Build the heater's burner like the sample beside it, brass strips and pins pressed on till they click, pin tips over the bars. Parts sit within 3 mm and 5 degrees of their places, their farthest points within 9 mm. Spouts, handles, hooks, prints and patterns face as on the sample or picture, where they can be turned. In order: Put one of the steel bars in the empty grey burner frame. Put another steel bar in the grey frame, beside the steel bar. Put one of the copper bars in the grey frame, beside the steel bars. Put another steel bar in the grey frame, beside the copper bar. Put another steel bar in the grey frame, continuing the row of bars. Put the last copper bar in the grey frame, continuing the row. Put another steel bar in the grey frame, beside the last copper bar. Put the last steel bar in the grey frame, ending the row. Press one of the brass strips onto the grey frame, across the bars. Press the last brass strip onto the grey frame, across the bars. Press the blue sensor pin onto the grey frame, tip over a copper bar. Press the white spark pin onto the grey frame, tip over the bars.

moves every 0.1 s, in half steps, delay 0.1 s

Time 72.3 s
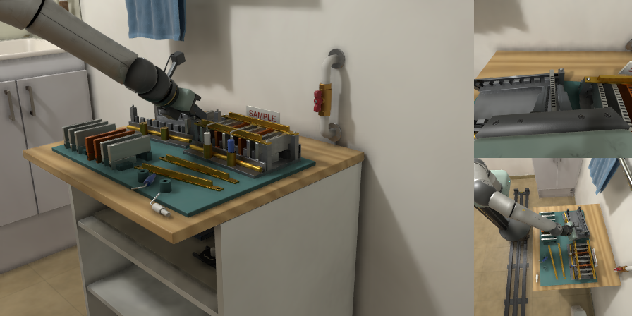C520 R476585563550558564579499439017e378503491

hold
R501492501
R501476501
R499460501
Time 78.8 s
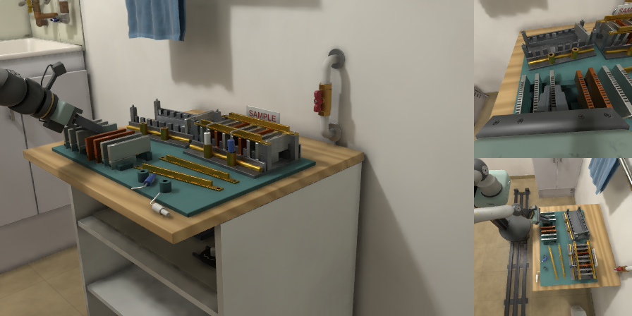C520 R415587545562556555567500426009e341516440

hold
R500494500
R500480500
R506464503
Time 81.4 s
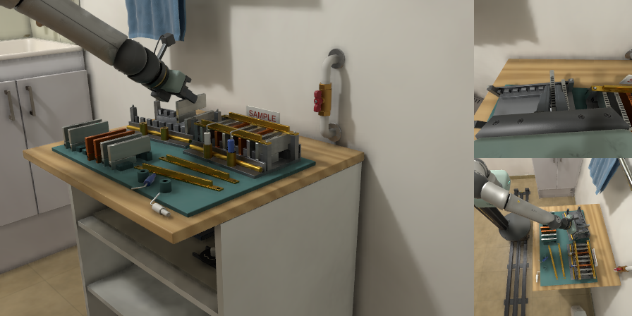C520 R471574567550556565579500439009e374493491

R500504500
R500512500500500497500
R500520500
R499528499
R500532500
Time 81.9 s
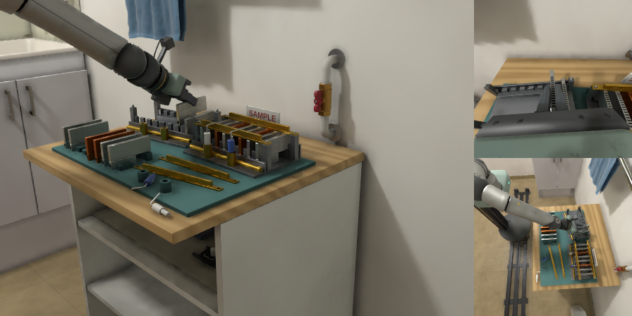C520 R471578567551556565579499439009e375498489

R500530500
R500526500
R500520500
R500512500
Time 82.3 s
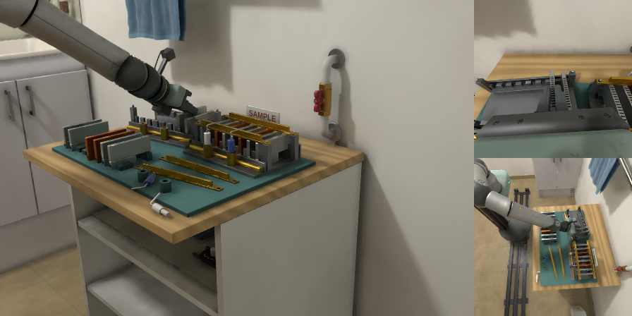C520 R471584567551556565579499439009e377503487

hold
hold
R500504500500500500510
R500504500500500500509
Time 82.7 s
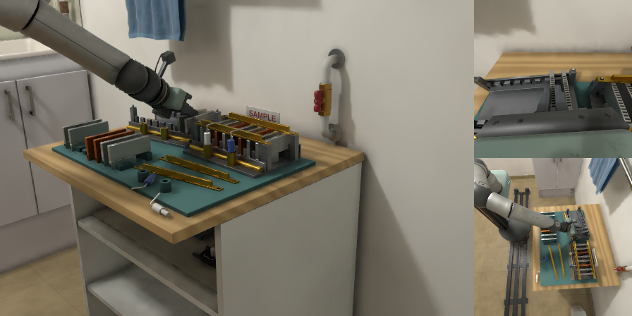C520 R471585567551556565579499439019e377503487

hold
R500500500
R500492500
R500478500
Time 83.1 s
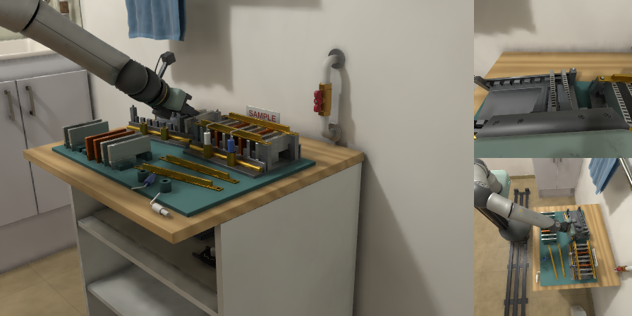C520 R471584567551556565579499439018e377502487

R500464500
R500454500
R489458494500502503500
R471474480498506504500
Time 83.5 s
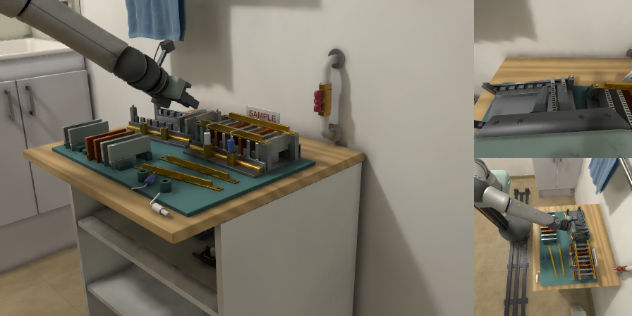C520 R470576566551556565579500438018e374494489

R451490461495514507500
R431498444494520508500
R414500435494520508500
R407502430495516507500
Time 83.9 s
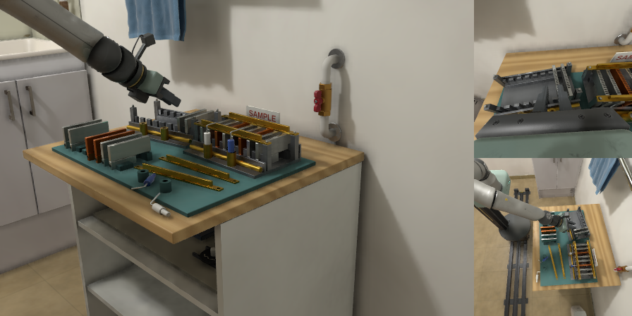C520 R455575555556561556570501429018e364487477

R406502432497510503500
R404502433501504499500
R410502436505498493500
R418504445508494490500
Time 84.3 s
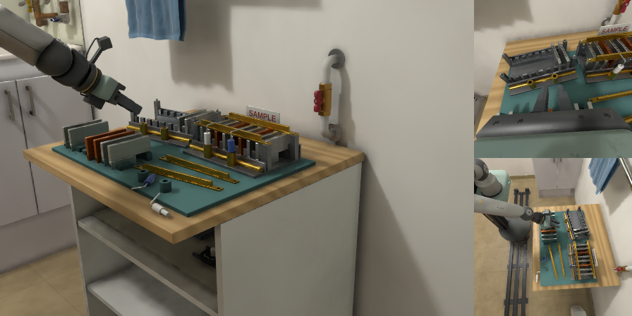C520 R435575540559561553567500426018e347491454

R433514456506494492500
R454528467503494494500
R474538483503496497500
R489542494
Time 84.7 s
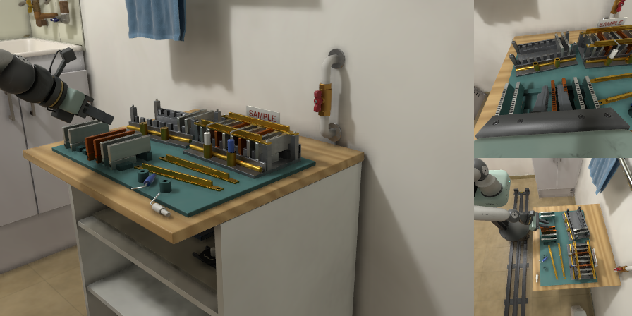C520 R424580533560556557569500428018e336503440

R499538499
R503532500
R500520500
R499508501
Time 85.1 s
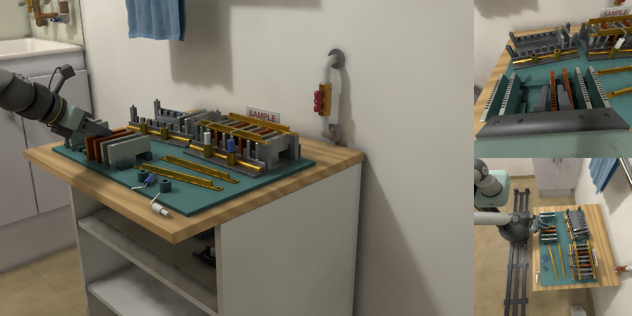C520 R424587533560556558570500428018e337511439

hold
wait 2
R500500500500500500482
hold
hold
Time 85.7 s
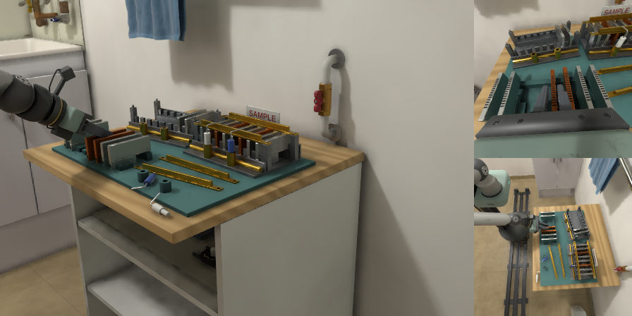C520 R423587533560556558569500428009e337511439

hold
R500494500
R500480500
R506466503
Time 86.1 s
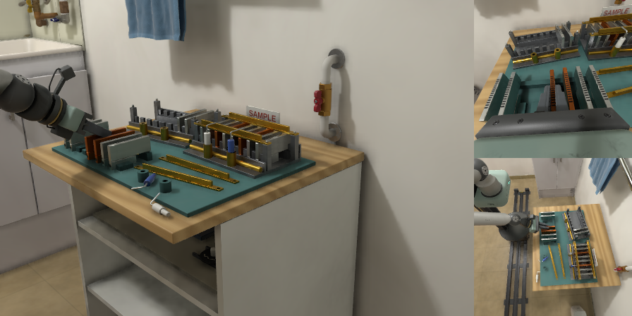C520 R424585533560556558569500428009e337509439

R512456511500498500500
R530456527497494503500
R553466549496490504500
R572478567496488504500
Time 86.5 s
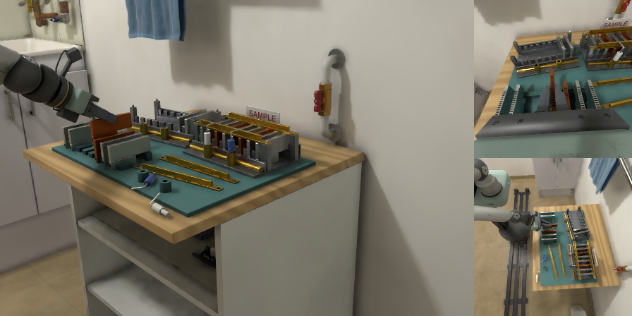C520 R430576539556558559573500431009e344495449

R580482573496488504500
R581482575497490503500
R583482576500492500500
R581484572502494496500
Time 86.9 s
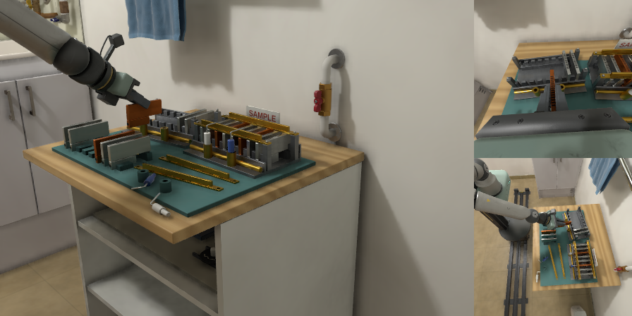C520 R448573555550560563578501437009e361485473

R579486569503498494500
R569494559504500496500
R556508547504500496500
R535518530503500497500
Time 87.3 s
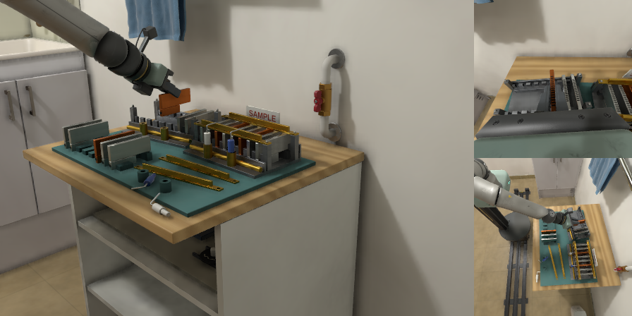C520 R463571569550557565579500439009e371490487

R515520511
R504516502501500499500
hold
hold
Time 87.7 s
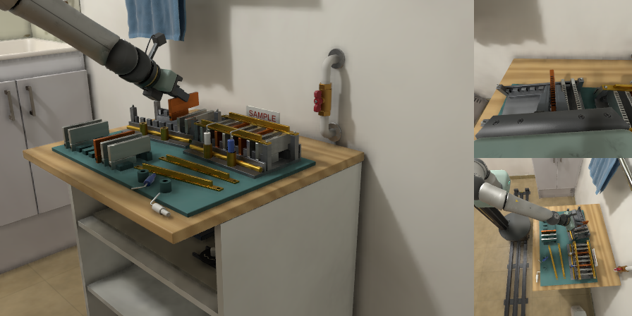C520 R466575570551556566579500439009e373494487

hold
hold
R499506499
R500512500
R500520500
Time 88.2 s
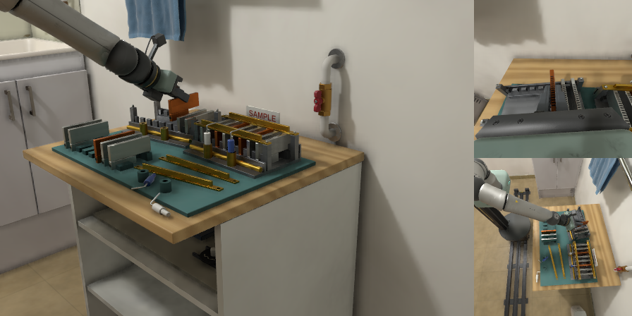C520 R465575570551556566579500439009e373495487

R500526500
R501530499
R500532500
R500526500
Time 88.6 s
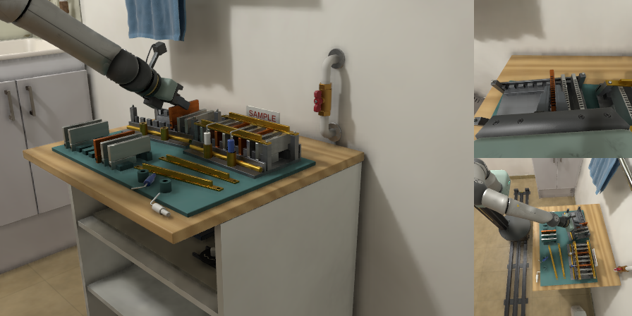C520 R465581570551556566579500439009e375501485

R500520497
R500512500
R500504500
hold
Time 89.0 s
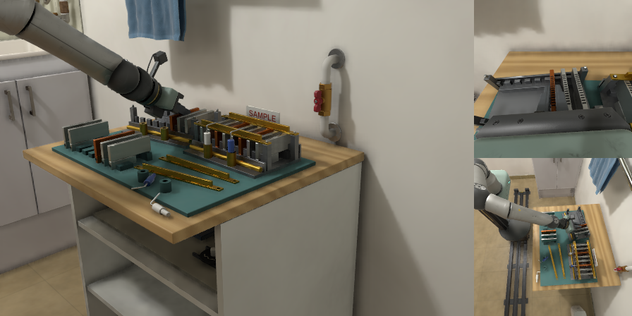C520 R465585570551556566579500439009e376503484

hold
R500502500500500500510
R500502500500500500508
hold
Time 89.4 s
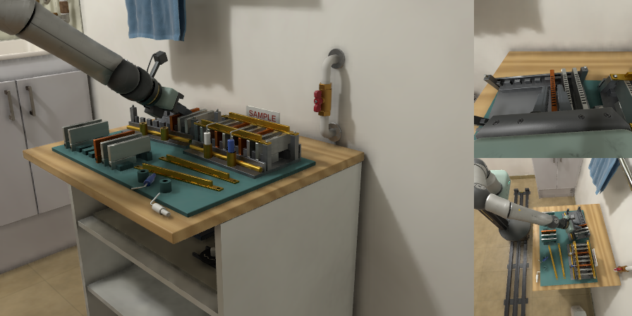C520 R465585570551556566579499439019e376503484

R500502500
R500494500
R500480500
R500464500
R500452500
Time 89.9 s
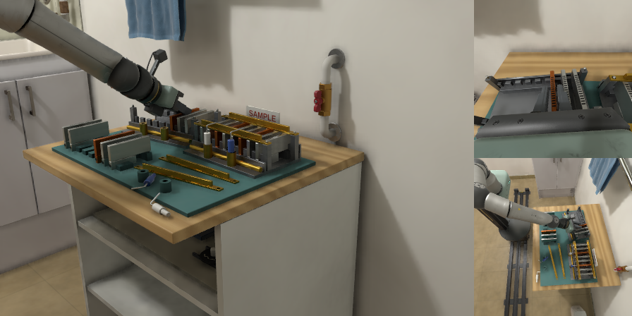C520 R465582570551556566579500439017e375500485

R488458495499502501500
R464476487497506506500
R439490477492512510500
R414498467488516514500
